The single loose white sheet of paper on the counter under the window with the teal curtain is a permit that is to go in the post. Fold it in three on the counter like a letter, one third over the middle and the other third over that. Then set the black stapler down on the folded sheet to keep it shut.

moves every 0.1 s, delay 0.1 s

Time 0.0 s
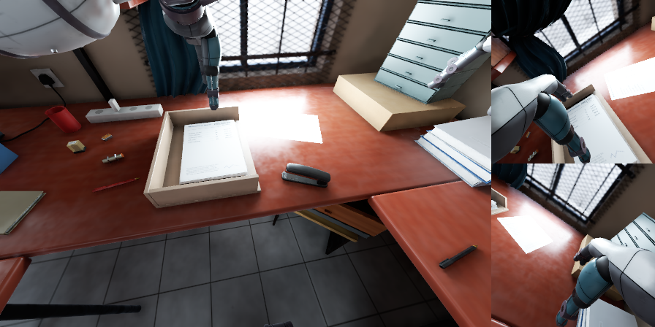C549 R637551348500600499482501598119t521486652i530630654m506630655e640451220 L480549354500600500518500402119t522514652i530370654m506370654e376516291

hold
Rt500498500i500503499m500501500
Rt500490496i500512494m500507496
Rt499481489i500523486m500517489
Rt502475483i500525481m500520485
Rt503479483i500519482m500519484
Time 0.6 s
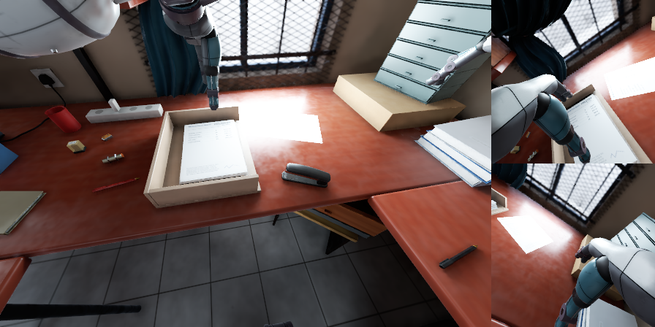C549 R637551348500600499482501598119t521472645i530645646m506641648e640451220 L480549354500600500518500402119t522514652i530370654m506370654e376516291

Rt501487488i500510488
Rt497495494m500510492
Rt498498497i500502498
hold
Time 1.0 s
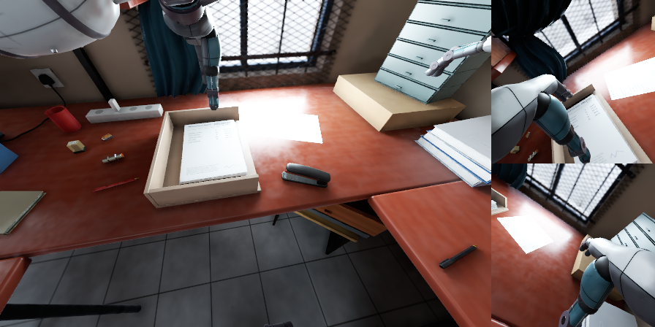C549 R637551348500600499482501598119t522456631i530659631m506657634e640451220 L480549354500600500518500402119t522514652i530370654m506370654e376516291

Rm500501499
R500500501
R500501502501500501500
R500501503502500503500
R500501504503501504500
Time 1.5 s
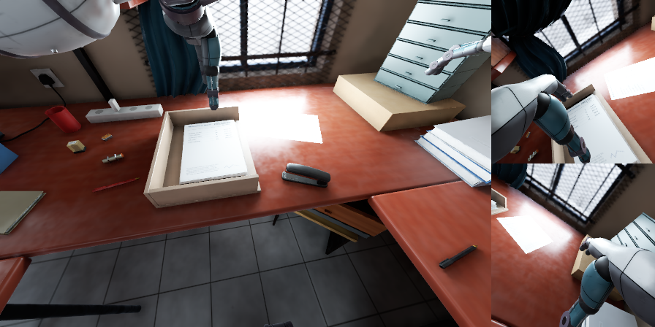C549 R637551349499600500482500598119t521456630i530660630m506660632e640451220 L480549354500600500517500402119t522514652i530370654m506370654e376516291

R500502505504501505500e509509496
R499502506505501505500e511511496
R499502508506501506500e514515495
R499502510507501507500e516518495
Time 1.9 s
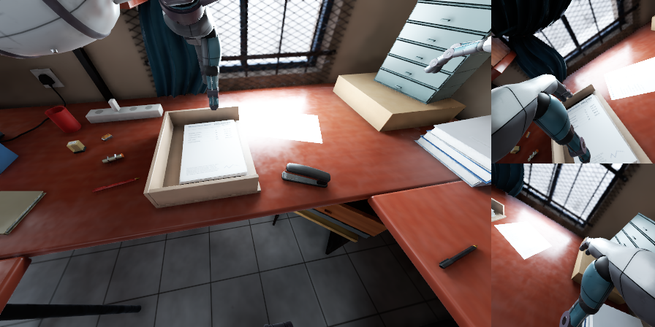C549 R636552351493600505483494598119t521456630i530660630m506660632e645455219 L480549354500600500517500402119t522514652i530370654m506370654e376516291

R500503511508502508500e517521495
R499503512508502509500e519524495
R499503513508502509500e520526496
R499503515509503509500e521529497
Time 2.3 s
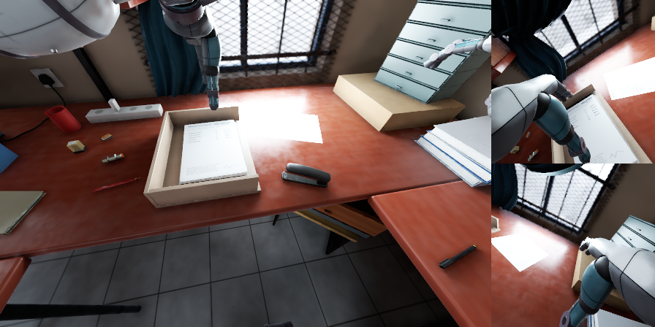C549 R635552356482597516487482597119t521456630i530660630m506660632e651464217 L480549354500600500517500402119t522514652i530370654m506370654e376516291

R499503517510503510500e521532498
R498504518510504511500
R498504520509504511500
R496504521509505512500
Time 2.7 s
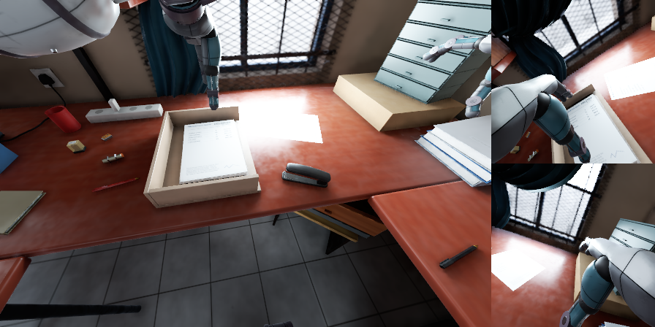C549 R634553363470591529495468595119t521456630i530660630m506660632e660476217 L480549354500600500517500402119t522514652i530370654m506370654e376516291

R496505522509505512500e520540506
R494507524509505512500e519541509
R493508525509506511500
R490509526508506512500
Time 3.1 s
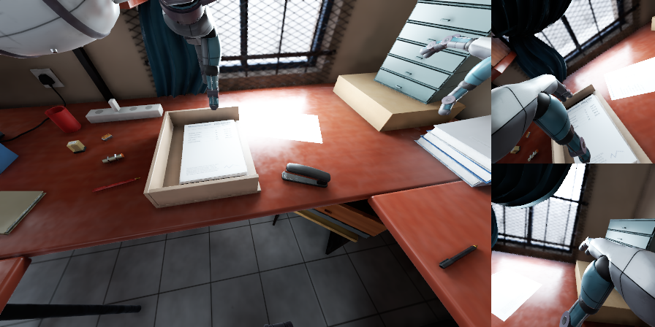C549 R632554372459582540505458591119t521456630i530660630m506660632e668492219 L480549354500600500517500402119t522514652i530370654m506370654e376516291

R488509527506506512500
R485510529505506512500
R482510530504506511500
R478511530503506511500e506545526
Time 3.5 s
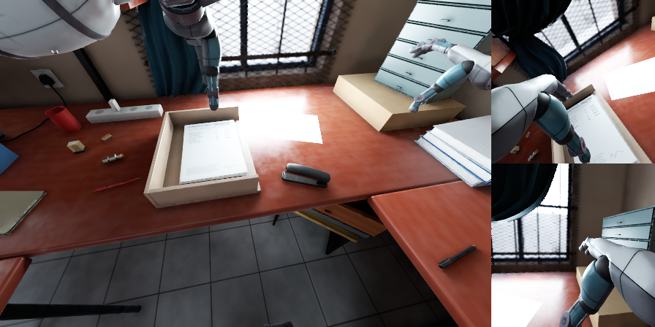C549 R628558383450570551520452585119t521456630i530660630m506661632e673510226 L480549354500600500517500402119t522514652i530370654m506370654e376516291

R474512531502505510500e504547528
R468513531501504510500e501545532
R464512531499504509500e497539536
R460512530498503509500
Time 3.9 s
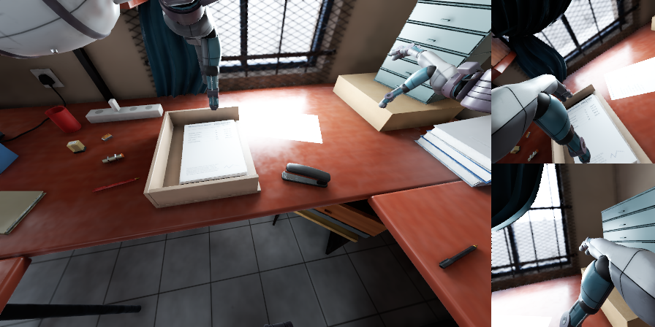C549 R616562397444559558535454581119t521456630i530660630m506661632e675528238 L480549354500600500517500402119t522514652i530370654m506370654e376516291

R455510529497502508500
R451509527496501507500e489530542
R447508525495500506500
R440507524494499504500
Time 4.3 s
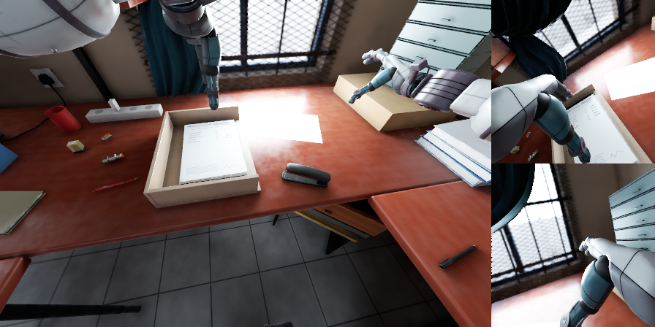C549 R599566408439555557542462582119t521456630i530660630m506661632e672542253 L480549354500600500517500402119t522514652i530370654m506370654e376516291

R434510523493498502500e479521549
R443512519492498499500e478514545 L499501501
R446514516492498496500e477511543
R449518513491498491500e475506543
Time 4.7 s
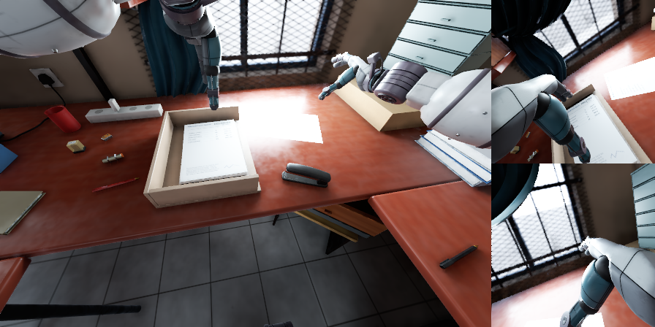C549 R575570417435558550541472586119t521456630i530660630m506661631e664550272 L480549354500600500517500402119t522514652i530370654m506370654e376516291

R453521511491498488500e474502542
R456522509490497485500e473500540
R459522506490497484500e472499538
R462519503490497484500e471495537
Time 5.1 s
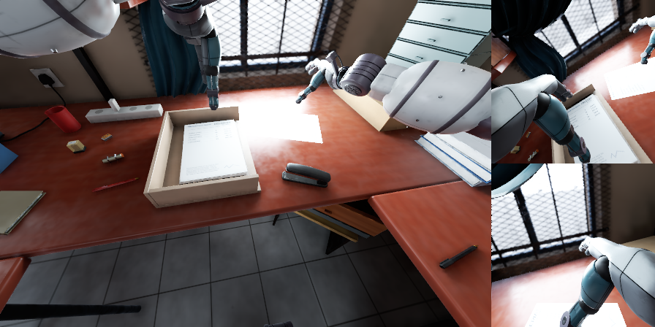C549 R555579422444573539535477591119t521456630i530660630m505661631e653551289 L480549354500600500518500402119t522514652i530370654m506370654e376516291

R465516500490497484500e472492534
R467514497490496484500e473489531
R469512495491496485500e473488529
R473509494492496486500e475489525
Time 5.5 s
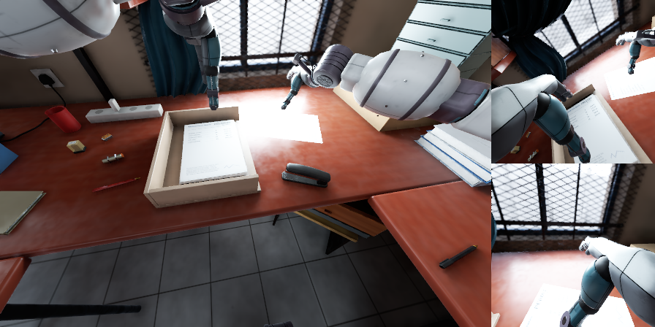C549 R541587421460588526526484595119t521456630i530660630m506661631e642549303 L480549354500600500518500402119t522514652i530370654m506370654e376516291

R476507493492496486500e474489524
R479505493492497486500e476488521
R481504492493497487500e477488519
R483501492494497489500e480488516
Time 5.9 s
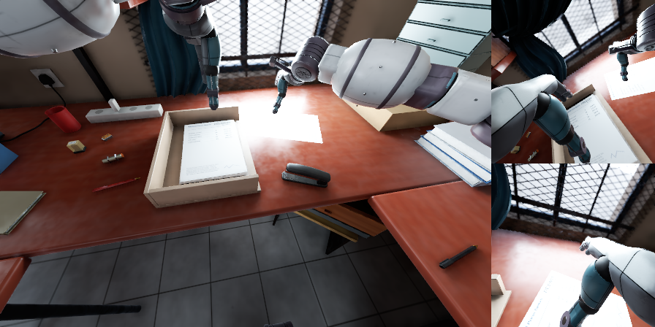C549 R532591418477596514518490598119t521456630i530660630m506661631e631544313 L480549354500600500518500402119t522514652i530370654m506370654e376516291

R486501492495497490500e483489513
R489500493495497491500e485490511
R491499494496497492500e484491511
R493499495496498493500e488492508
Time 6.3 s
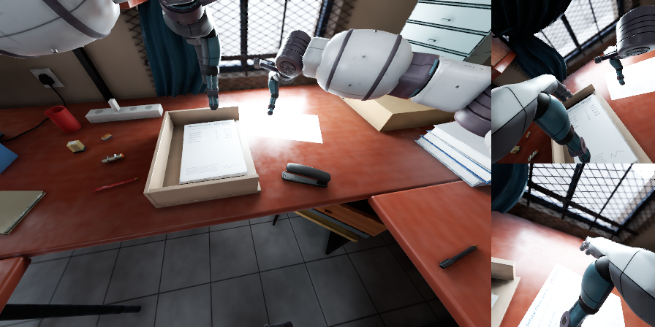C549 R527592415490599507513495599119t521456630i530660630m506661631e624540319 L480549354500600500518500402119t522514652i530370654m506370654e376516291

R494500496497499495500e489494507
R496500497498499496500
hold
R499499499
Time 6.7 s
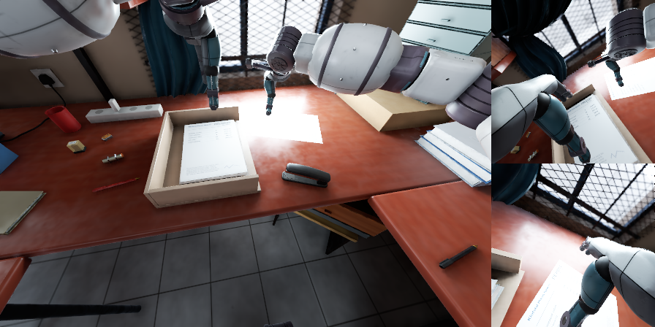C549 R525592413499600501510499599119t521456630i530660630m506661631e620537322 L480549354500600500517500402119t522514652i530370654m506370654e376516291

hold
R500500500
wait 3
Lt502499500i500499500
Lt529481503i501489495m500494499
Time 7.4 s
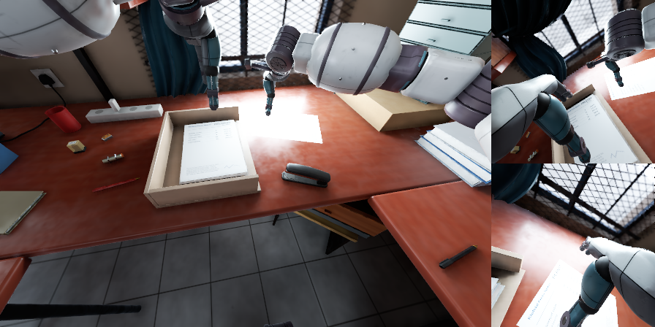C549 R525591412500600501510499599119t521456630i530660630m506661631e620537322 L480549354500600500517500402119t522514652i530370654m506370654e376516291

Lt564446493i503477488m500479496
Lt571411469i506459473m500463488
Lt537393446i507459468m500453477
Lt490408446i505476479m501465478
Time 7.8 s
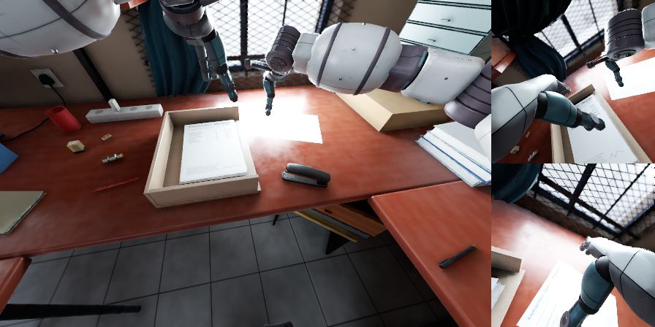C549 R525591412500600501510499599119t521456630i530660630m506661631e620537322 L480549354500600500518500402096t585465646i533351644m506348650e376516291

Lt473444465m501481485
Lt480477486i500498497m500492492
Lt490492495i501494492m500496496
R500505500t500503502i500497503m500497503 L499501502500501500500t496498499
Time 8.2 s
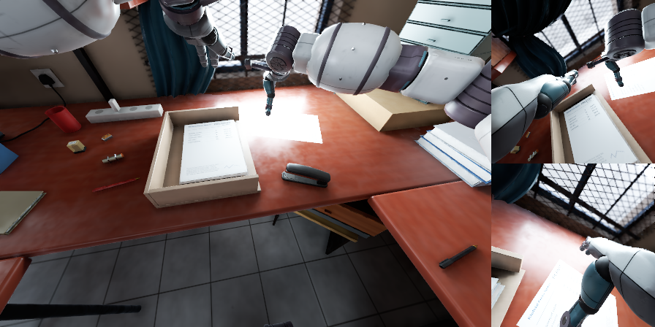C549 R525591412500600501510499599119t521456630i530660630m506661631e620537322 L480549354500600500518500402033t577374592i537330628m506312628e376516291

R500520500t500502502i500498502m500499501 L498505507501505500500t497499501
R500536500500500499500t500501500i500499500e498513501 L496511515501510501500t499500501
R500545501t500501501i500499501m500499501e499516500 L493516523501515501500i500496495
R500540501t500506504i500495503m500496502e499515500 L491519528502518501500
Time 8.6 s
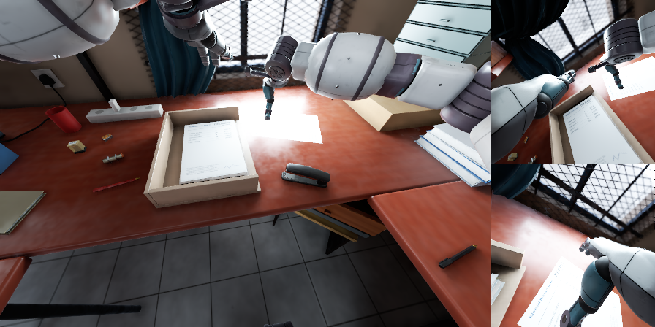C549 R525599413500600501510499599119t521458632i530658632m506659633e619540322 L479551357499600500511501401033t573372592i537327624m506310626e375518291

R500524500t500502501i500499501m500498502 L490521529502519501500
L491520528503520501500
Ri500501500 L491519529503520501500i500500499e490517493
Rt501499500 L491520529503519501500
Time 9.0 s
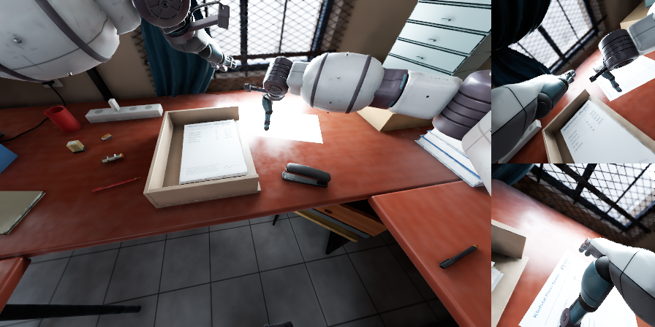C549 R525609413501600501510499599119t521461633i530656633m506657635e619544322 L476559368497600503484502401033t573372592i537326624m506310626e371526288

L491521530502519501500i500500499
L491521530502520501500i501495493
L491520529503520501500
L491520529503519501500
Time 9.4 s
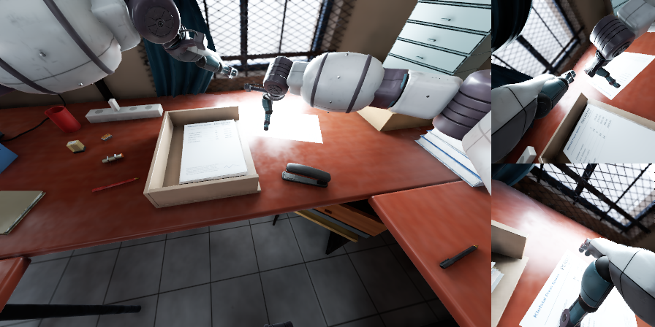C549 R525609412501600501510499599119t522460633i530656634m506657635e619544322 L472567380496600506457504410032t573372592i537329627m506310626e369533287

L491520529503519501500e504514504
L491521530502519501500e506513505
R500501500 L491520529502519501500
L490520529503519501500
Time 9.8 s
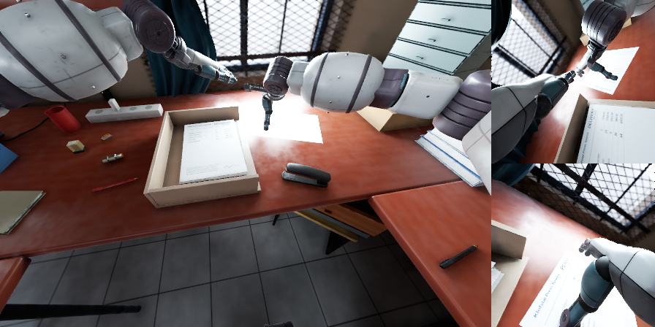C549 R525609413501600501510499599119t522460633i530656634m506657635e619544322 L469576392497599510434505425033t573372592i537326624m506310626e371539289

L490521529503520502500
L490521530502520502500
L491520530502519502500
L491520528502518502500
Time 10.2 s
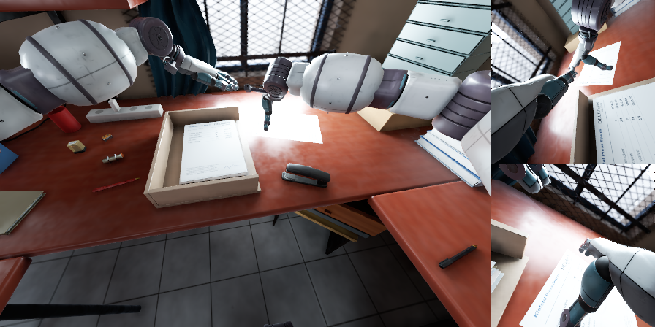C549 R525609413501600501510499599119t522460633i530656634m506657635e619544322 L465584404498599514416506447033t573372592i537326624m506310626e377546294

L492517525503517501500e523509516
L494515521502514501500
L495510516502510502500
L497507511501507502500
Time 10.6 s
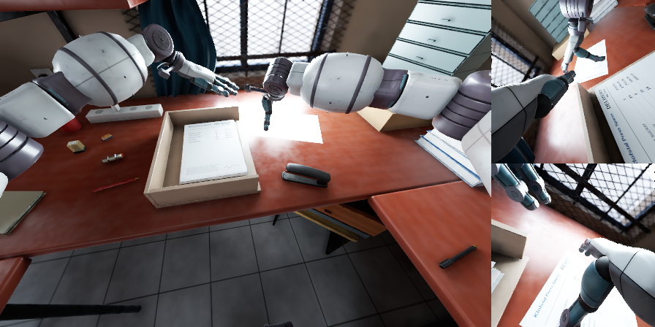C549 R525609412501600501510499599119t522460633i530656634m506657635e619544322 L462591415501599517405506468033t573372592i537326624m506310626e387551300

hold
hold
hold
R500504500 L500500500
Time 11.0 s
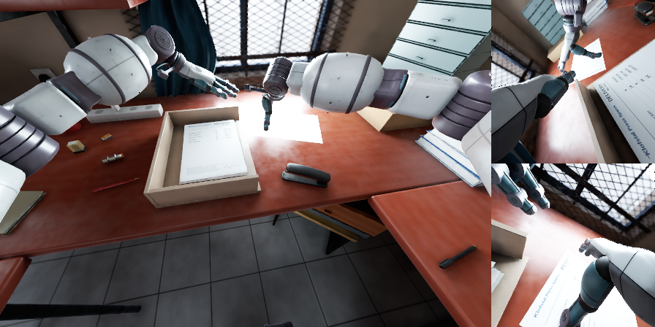C549 R525609413501600501510499599119t522460633i530656634m506657635e619544322 L461593418500598517403505475033t573372592i537326624m506310626e391552303

R501515501
R501524502499499500500
R501519501
R500510500
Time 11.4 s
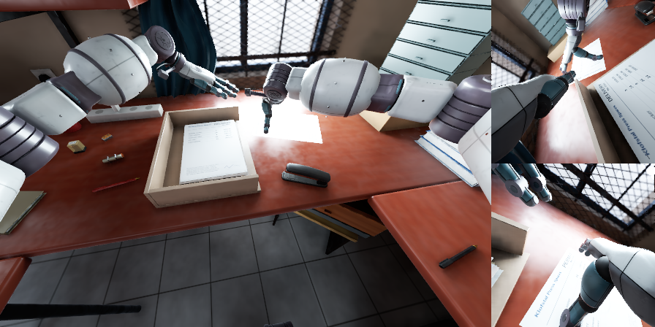C549 R525613413501600501510499600119t522460633i530656634m506657635e618547322 L461593418500598517403505474033t573372592i537326624m506310626e391552303

R500503500
R500503500m500499500
R500503500
hold
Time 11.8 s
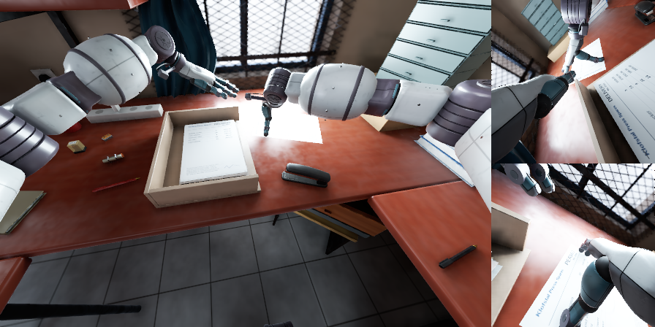C549 R525617413501600501509499600119t522459633i530656634m505657634e618548322 L461593418500598517403505474033t573372592i537326624m506310626e391552303

Rm501499501
Rt500501500
hold
R499504500500501501500
R501506499
R506506496500502500500m500498502
R513506492500504500500m500498502 L503502499
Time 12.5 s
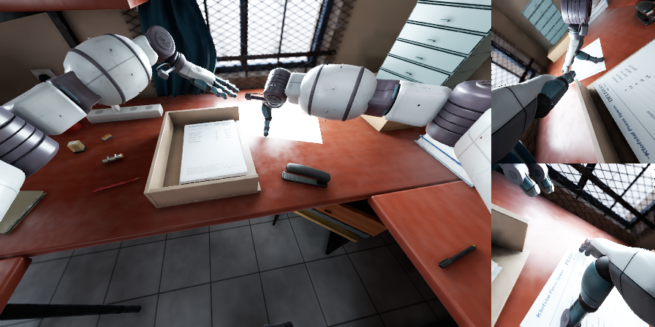C549 R525617413500600501510499599119t521460633i530656634m506657634e618549322 L461593418500598517403505474033t573372592i537326624m506310626e391552303

R521506488500506500500 L513505495
R528506486500507500500 L525510490
R530506485500507500500m498498502e521498486 L538515485
R530506485500507500500 L545519482e503509500
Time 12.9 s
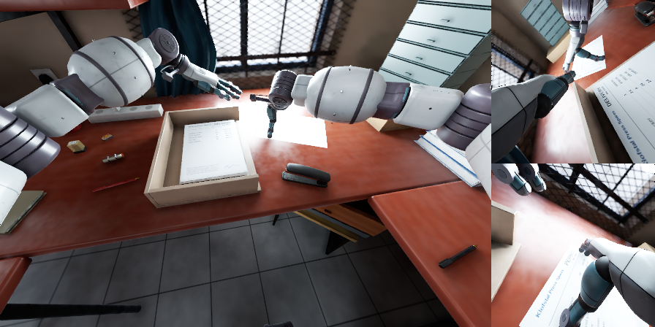C549 R532617409500600501517499599119t522459633i530656634m507657635e624549319 L466595416500598517404505474033t573372592i537326624m506310626e391553303

R529506485499507500500t499501501m498498501 L548519480500501499500e505508502
R528506485499507500500m498497501 L548519480e507508502
R526506487499506499500 L548521480e509510503
R521506489499505499500t498501501 L545523482e511511504
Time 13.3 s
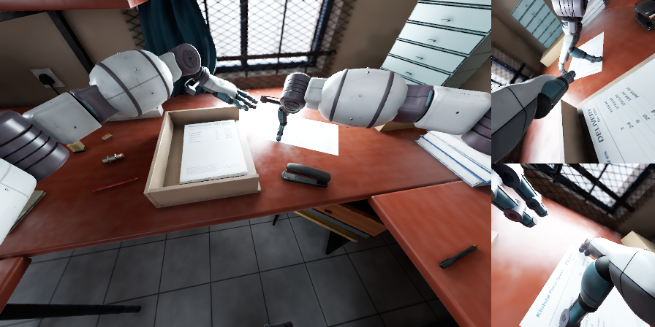C549 R543617404499600501526499596119t522459633i530656634m506657635e632548313 L484602408500598517403505475033t573372592i537326624m506310626e393556304

R516506492499504500500 L535527486e510515502
R512506494500503500500t498502501 L523528491e507514500
L511526495
L505520498
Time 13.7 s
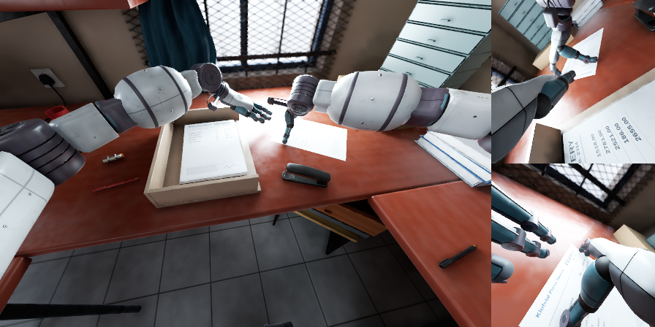C549 R549617400500600502532498595119t522458632i530656634m506656635e636547309 L499612401500598517403505475033t573372592i537326624m506310626e397561305

Rt499503502
L501503501
R502505499499500500500
Rm499498501
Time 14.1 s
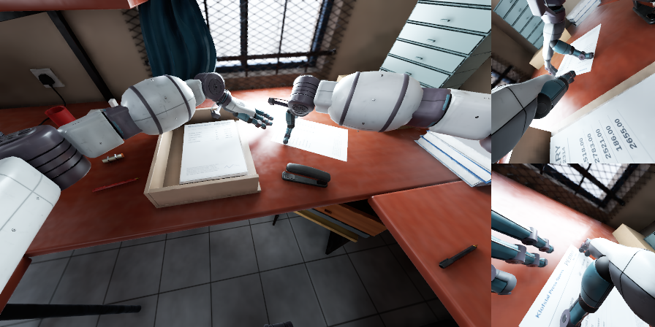C549 R549617400500600502532499595119t521459632i530656634m506657635e636547309 L500617401501598517403505475033t573372592i537326624m506310626e398564305

Rt499503502
R501506500
Rt499503502
L500501501
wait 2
Rt500503503 L501501501
Rm500497502
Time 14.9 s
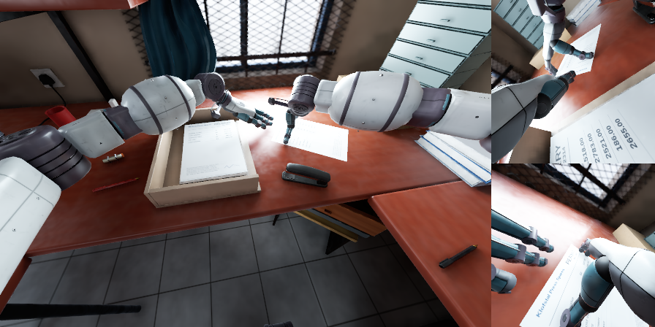C549 R550617400500600501532499595119t521459633i530656634m505657635e636547309 L500617401501598517403505475033t573372592i537326624m506310626e398564305

hold
L499505501
L498511501
L498512501
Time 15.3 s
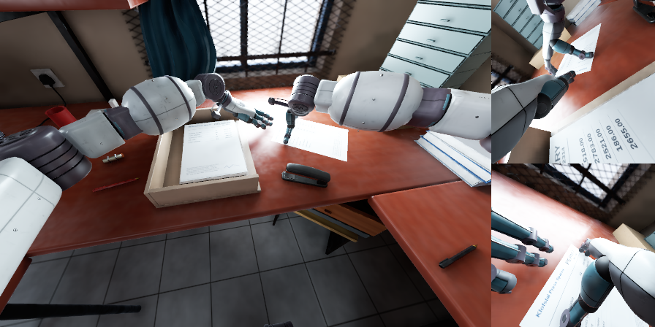C549 R550617400500600501532499595119t521459633i530656634m506657635e636547309 L500619401501598517403505475033t573372592i537326624m506310626e398564305

L499508501
Rt500504503 L500503501501500500500
hold
Li500496495
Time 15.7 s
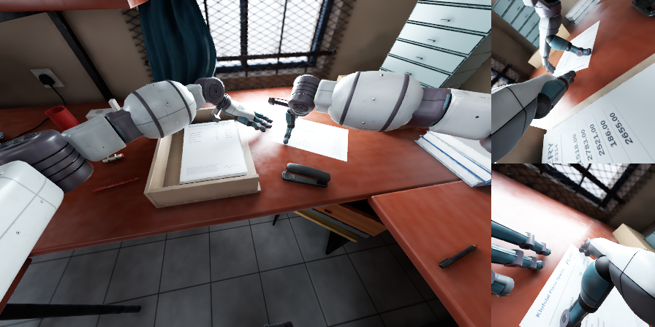C549 R550617400500600501532499595119t521459633i530656634m506657635e636547309 L500621401501598518403506475033t573372592i537326624m506310626e398566304

Li500496494
hold
Rm500497503 L501502501i500500499
L501504501
L500504501i501497495
Rt500504503 Li501496494
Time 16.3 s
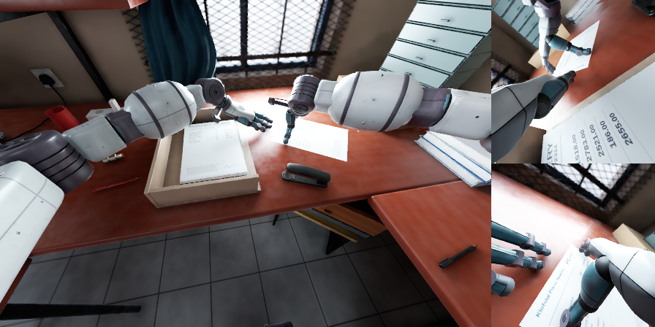C549 R550617400500600501532499595119t521459633i530656634m506657636e636547309 L500621401501598518403506475033t573372592i537327624m506310626e398567304

Rm499497501 Li501495493
Rt500505503 Li501496494
Li501496494
L501502501i501497494
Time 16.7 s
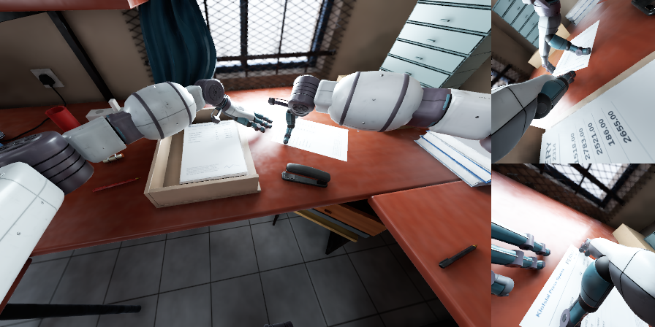C549 R550617400500600501532499595119t521460633i530656634m506657635e636547309 L500622401501598518403506475034t573372592i537324622m506310626e398567304

L501503501i501497494
Li501497494
Li501498494
Rt500503502 L500502501i501497493
